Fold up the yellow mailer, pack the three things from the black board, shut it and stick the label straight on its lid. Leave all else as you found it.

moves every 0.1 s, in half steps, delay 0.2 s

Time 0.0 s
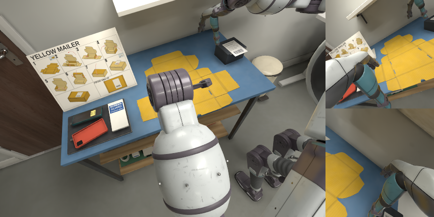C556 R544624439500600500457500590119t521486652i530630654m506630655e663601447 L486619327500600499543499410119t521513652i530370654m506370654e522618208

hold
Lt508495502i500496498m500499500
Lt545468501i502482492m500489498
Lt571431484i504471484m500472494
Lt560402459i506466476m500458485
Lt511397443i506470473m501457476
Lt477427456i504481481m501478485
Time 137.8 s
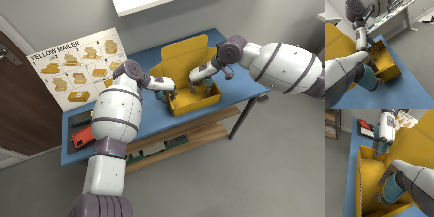C556 R524653369507600496404507528014t521533653i523582655m509554593e636602297 L487650357505600502406506466000t522448652i524425653m509444578e451596240

R500536500
R505538498
Ri499505501
hold
R505536498499500493500i499506502
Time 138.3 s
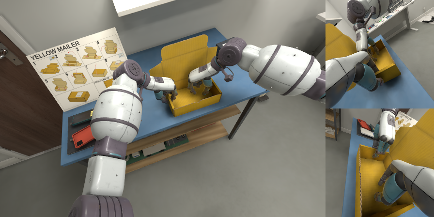C556 R524654369504600497404505529013t521533653i523579654m509554593e635603296 L487650356505600502406506466000t522448652i524425653m509444578e451596240

Ri499507502
hold
Ri499509502
Ri498510503
L498506499t502489496i502510497
Ri498511503 L499502502t501500500i500501500
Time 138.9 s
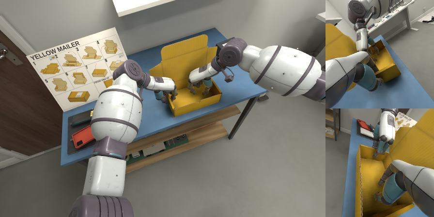C556 R524655369504600498404504529013t521533653i523579654m509554593e635603296 L487650356505600502406506466000t522448652i524425653m509444578e451596240

R505538498i498512503 Lt500501500i500499500
hold
R505536498i498513503 L502482501498502504500t500500499
Ri498514502 L506446501496502509500t501501500i500499500
Ri498515502 L505416493492498514500t500505500i499495500
L498408484486490518500t500515501i498489501m500501506e464454506
Ri498515502 L477428472482480512500t500522501i498486501m500502509e461460494
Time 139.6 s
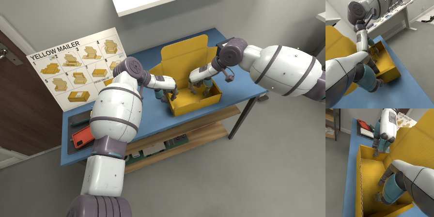C556 R524654369504600498404504529013t521533653i523579655m509554593e636603296 L488645356502600501406502467000t521452652i524422653m509444579e450594240

Ri498516502 L448454469480470500500t500519501i498486501m500502509e458476475
L427478463480466491500t500514500i499487500m500500507e459490460
L418488462481464489500t500511500i500488500m500499505
Ri498516502 L430488471482464486500t500511500i500489500
Ri498517503 L445494487484468482500t500511500i500490500
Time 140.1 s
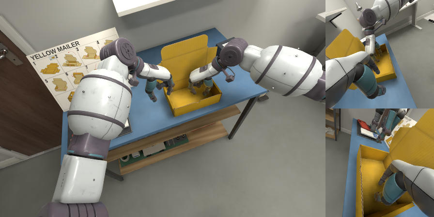C556 R524654369504600498404504529014t521533653i523581654m509554593e636603296 L480629347497599487414491450030t521475653i521403655m509447589e440587236

L458500501485470480500i500495500
L460502506485470480500i500499500
Ri498517502 L461504505485470480500i500501500
Ri497518502 L459504504486472478500i500502500
L462504503487472479500i500503500m500500501
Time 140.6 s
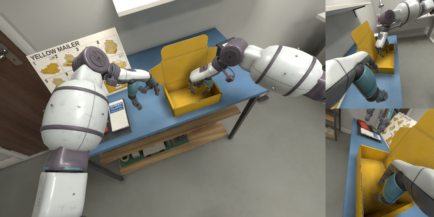C556 R524654369504600498404504529014t521533653i523581655m509554593e636603296 L468626343517595475430494429051t521489653i521390655m509446592e435587230

L463504504487470481500i500503500
Ri497519502 L462504503487470481500
L461502505487470479500
Ri497519502 L466504518489472480500
L477504542492472479500
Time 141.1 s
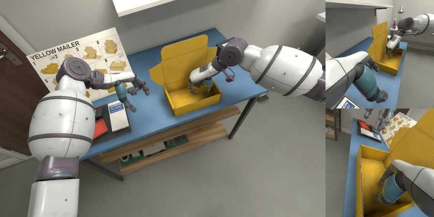C556 R524654369504600498404504529014t521533653i523581655m509554593e636603296 L460625342540587471449495414049t521489653i521394655m509446593e434588227

Ri497520502 L487504564497472477500
L489506574499472478500
L490508572499472478500e525496537
Ri497521502 L487506573499472478500e525494537
L488508571499472478500e526496535
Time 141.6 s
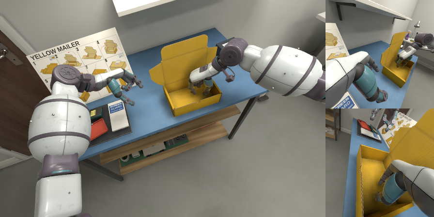C556 R524654369504600498404504529014t521533653i523581655m509554593e636603296 L455624352562576479470497405049t521489653i521394655m509446593e438589231

L491510570499472478500e529500534
Ri497521502 L498508574498472479500e533498534
L512506577500472480500e535502535
Ri497522502 L525506581502472481500
L530506581502474481500
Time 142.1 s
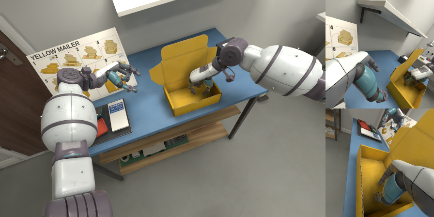C556 R524654369504600498404505529014t521533653i523581655m509554593e636604296 L454623369579561494493499400049t521489653i521394655m509446593e445587241

L541508571502478486500
L563514550
L569518517
Ri497523502 L551512483
L529508458
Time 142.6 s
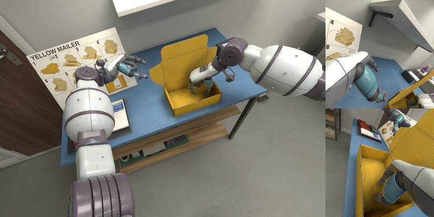C556 R524654369504600498404505528014t521533653i523582655m509554593e636604296 L464623386586549509511499401049t521489653i521394655m509446593e455589249

L523508449
L542506453e478542431
L574508461e487540440
Ri497524501 L592508484499502497500t502505501e504532467
L590508520
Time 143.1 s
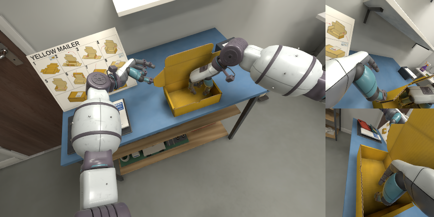C556 R524654369504600498404505528014t521533653i523581655m509554593e636603296 L475624377586550511512500401046t520486653i521394655m509446593e451602234

L565506555t504505501
Ri497523502 L539506576t504502500
L516508579t504500500
L498508574
L490508557t501497500
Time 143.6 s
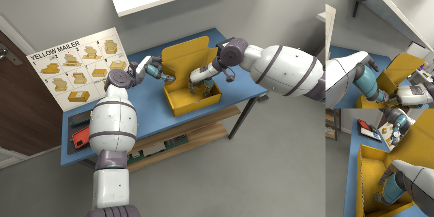C556 R525654369504600498404505528015t521533653i523583654m509554593e636604296 L493624381586549509511500401053t521493654i521394655m509446593e456604237

L491508535t501496500
Ri497522502 L490506502t500495500
L486504468t500494500
Ri497521503 L480504445
Ri497520503 L477504438t499496500
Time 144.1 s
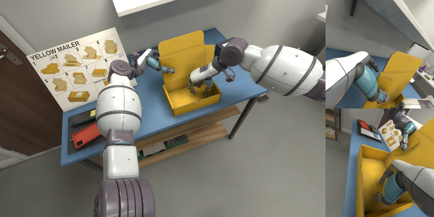C556 R525654369504600498404504528015t521533653i523584654m509554593e636604296 L492624391587549509511500401052t523493653i521394655m509446593e462598248

L473504442e457522435
L463506451
L453504458
L448504460t499501500
R500538500i497521501 L446502470498506505500t499502500
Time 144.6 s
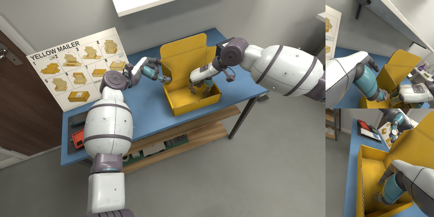C556 R525654369504600498404504529015t521533653i523583656m509554593e636604296 L487623376586550510512500401047t522488653i521394655m509446593e452605232

L438500486497512516500
L446498503496514518500t500501500
Ri498520500 L469504506497508512500
hold
hold
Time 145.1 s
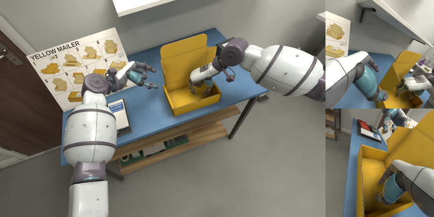C556 R525654369504600498404504529015t521533653i523583656m509554593e636604296 L473622369582557505506500400049t521489653i521394655m509446593e445601228

Ri497519502 L498504505
hold
hold
Ri498518502 L498510505
L497512507
Ri498517502 L497512507
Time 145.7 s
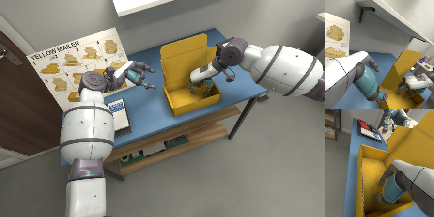C556 R525654369504600498404504529015t521533653i523584654m509554593e636604296 L472622369581558504505500400049t521489653i521394655m509446593e445600229

hold
hold
Ri498517503
hold
Lt500501500i500499500
Ri498517502 Lt500506501i502494501m499499512
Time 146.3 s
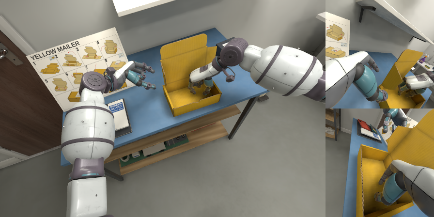C556 R524654369504600498404504529015t521533653i523583655m509554593e636604296 L472623369581558504505500400049t521489653i521394655m509446593e445600229

Lt500514501i505485501m498489535
Lt500519499i507484500m497456554
Lt500517497i506485498m498431544
Li504491498m499440521
hold
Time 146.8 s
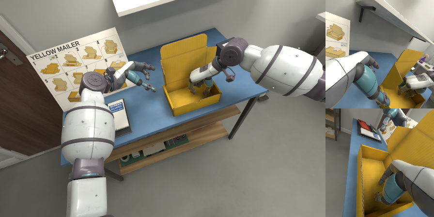C556 R524654369504600498404504529015t521533653i523583655m509554593e636604296 L472623369581558504505500400088t521506654i527377655m506418644e445600229

Lm500489500
hold
Ri498517501
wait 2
R500498500t500497500i497520501 L507504475501504512500t500490502i500503501m500503500
R501458498499502493500t500494500i497524500 L518502444505506524500t500487502i500506501m500506500
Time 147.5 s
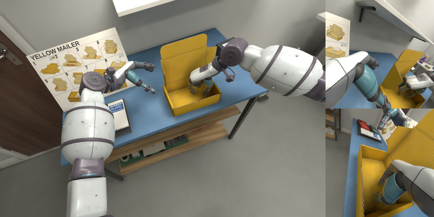C556 R524654369504600498404504529015t521533653i523583655m509554593e636604296 L472623369581558504505500400119t521513651i530371654m506370655e445600229

R500422496500510496500t500491500i497525499 L526500422507508529500t500486501i500509501m500509500e448504414
R500396489501518498500t500490500i500501499 L525494417507508529500t500488500i500510500m500510500
R512398483496514500500t500489500i501494500 L529498414505508528500t500489500i500510500m500511500
R524408484489506504500t500489500i501496500 L530502417504508530500t500490500i500510500m500511500
R547438492483502504500t500490500i501502500 L529502423505508528500t500489500i500510500m500510500
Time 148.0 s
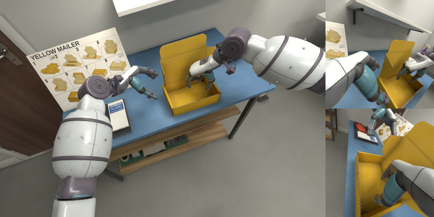C556 R525641368506600497406507534036t521524653i520608655m509554593e638600299 L475623356569572504501504400096t521497653i530381655m506380655e436601215

R566470499481500503500t500493500 L530504428505508528500t500489500i500510500m500510500
R581488501480500500500 L544510449506510531500t500490500i500510500m500510500
R584490502479500502500 L556512477507510534500t500492500i500510500m500511500
R589494511477504503500 L567514497506510536500t500499500i500510500m500511500
R597504523475506507500e552488490 L565516500506510536500t500499500i500505500m500505500
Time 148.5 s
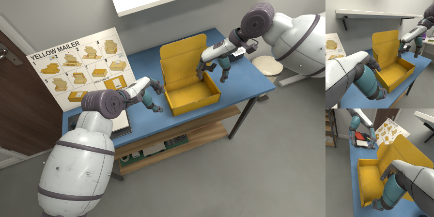C556 R537626365503599486407508537048t521511653i521605655m509554593e648596299 L482624338548588505493509401062t521480653i530398655m506397655e428598199

R599506528474506508500 L566516499506510536500t500498500i500505500m500505500
R600506531475508511500 L564516500504510535500
R589504537473512512500 L558518521502510531500t501494499i500507499m500503499
R578504545471518516500 L547518547495510526500t501500500i500501500m500501500
R571504553470522518500 L542522562492510523500t500501500i500499500
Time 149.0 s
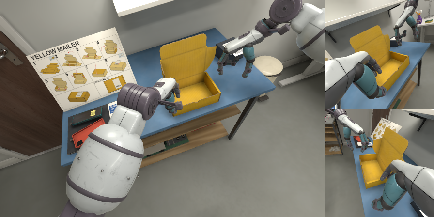C556 R560625369496594467408510539048t521511653i521605655m509554593e660593297 L497628337520598508482512402047t521476653i530409655m506408655e431600206

R564508554470524518500 L537524564491508520500t500501500
R532504556475524517500 L523530556494504515500
R495498557481526518500 L504534550495502507500e529494548
R470498559486528516500 L492540547497500503500e523496536
R465502559486528516500 L489544545497500501500
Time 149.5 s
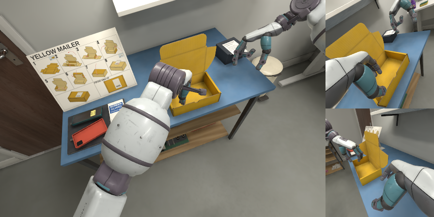C556 R575625381474581448415507553048t521511653i521605655m509554593e661593297 L507633350501600502474502404044t522474653i530410655m506409655e442599226

R466504562488528517500 L495558531
R471504561488528517500 L498568514
R470504559488530517500 L498576504
R470502553488528517500 L497572501
R478502534493518510500 L497548501
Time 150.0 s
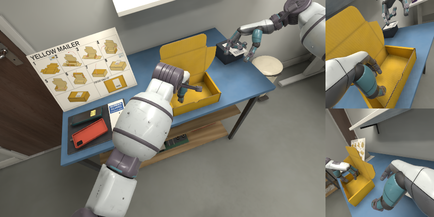C556 R567625396450568447429503570048t521511653i521605655m509554593e649593301 L505646359500600499473499404044t522474653i530410655m506409655e448601232

R489502515498508504500 L500520500
hold
hold
Lt499501501i500499500
Li500498500
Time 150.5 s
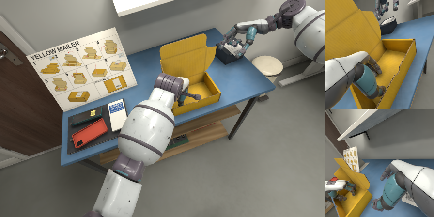C556 R563624404438561450439502579048t521511653i521605655m509554593e643592303 L505655360500600500473500404043t522474653i530410655m506410655e450604230

hold
R499498502
Lt499502500
hold
Lt499503500
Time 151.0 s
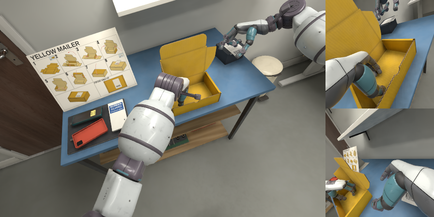C556 R563624403439561450439502579048t521511653i521605655m509554593e644593303 L505654360500600500473500404043t522473653i530409654m506410655e450604231

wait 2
L498512499
L498518499
L499524497t499503501m500499500
L499528497i500499501
L499532497
Lt499503500
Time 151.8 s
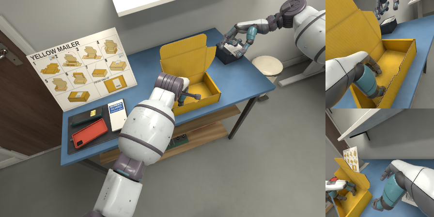C556 R563624403439561450439502579048t521511653i521605655m509554593e644593303 L505655360500600500474500404044t521474653i530410654m506410654e450604231

L497534497
hold
hold
R474500524498508505500 Li501497501
R450496544496516509500 L497536497
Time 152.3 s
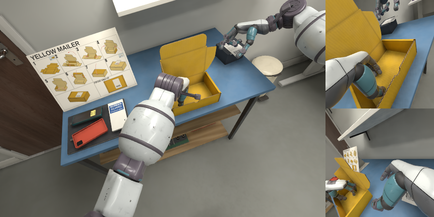C556 R563624403439561450439502579048t521511653i521605655m509554593e644593303 L505655360501600500474500404045t521475653i530411655m506409654e451604231

R433496553495518511500
R432496555495520511500 Lt500501501i501496500
R435498554494520513500 L498536495
R435498548495520511500e451486511 Lt499501501i500496500
R433502514499514508500e476512494 Li500496501m500501500
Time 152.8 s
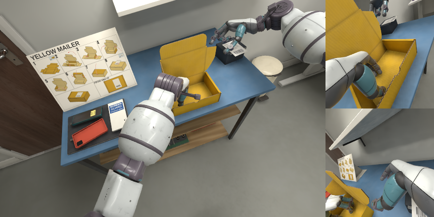C556 R550622413428554457449501586048t521511653i521605655m509554593e633590306 L505655360501600500474500404045t522475653i530410654m506409654e451604231

R434510475e506544472
R463512451e536564459
R497508446
R523504449
R521502448 Li500496501
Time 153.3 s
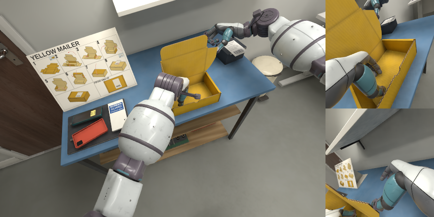C556 R537623410423550462456500590048t521511653i521605655m509554593e629595303 L505655360501600500474500404044t522474653i530410655m506409654e451604231

R499502447
R475504443
R460504441 Li500495501
R454506445t502496500
R440506467
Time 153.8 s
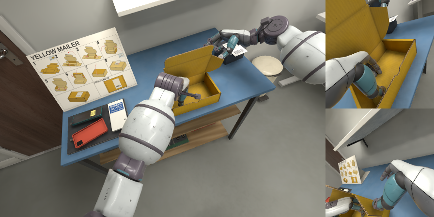C556 R538622396422551463456499590046t519514653i521605655m509554593e642606293 L505654360501600500474500404044t521475653i530410655m506410654e451604231

R420510493t503491501 Li501494501
R415512524t502489501 Lt503500501
R428510545t501490500 Lt504500500i500493500
R450506559 Lt504500500i500492500
R467504560 Lt503499500
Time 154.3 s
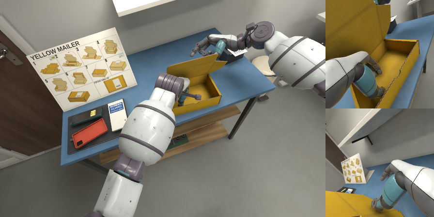C556 R523622392422550461455500589049t523510654i521605655m509554593e636609292 L506654360500600500473500404045t519476653i531411655m506410654e451604231

R482504545t499500500 Li499493501
R495504522t499504500 Lt502496500i499499501m500501500
R517506490 Lt502490499i499504500m500503500
R538502469e563526475 Lt502484498i499508499m500504499
R552504457t500502500
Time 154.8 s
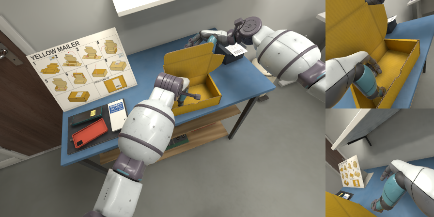C556 R518622401422550461455500590051t522508653i521605655m509554593e624602299 L505655360501600500473500404046t520477653i530409654m506410654e451604231

R553502458 Lt502487498
R555504470 Lt501491499i500502500m500499500
R559502485 Lt501494500i500499501m500498501
R564502493t498496500 Lt501495500i500498501
R563504495499496497500 Lt501496500i500497501m500498501
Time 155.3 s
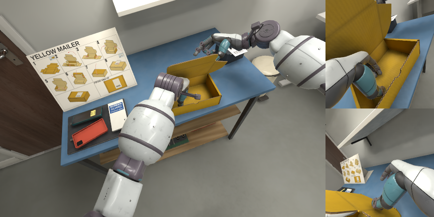C556 R531622391422550463457499590045t523514653i521605655m509554593e640609291 L505655359500600499473499404040t520474653i529415653m506413653e451604231

R561506510503490488500t497491500 Lt501497500
R552502525508484482500t497489500 Lt501498500i500496501m500498500
R532502527506486485500t497489500
R511506516t498493499 Lt501499500
L498536499
